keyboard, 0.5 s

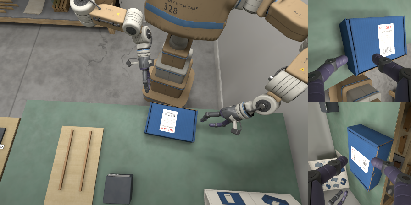R -26 660 274, 10 59 -80, 11 79 60, 39, tips 0 -28 146, 0 27 147. L 246 659 108, -53 84 -12, -83 -48 29, 40, tips 0 29 146, 0 -28 146. Base. Camera 824, 0 96 29, 100 -1 0

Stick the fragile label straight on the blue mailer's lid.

esc
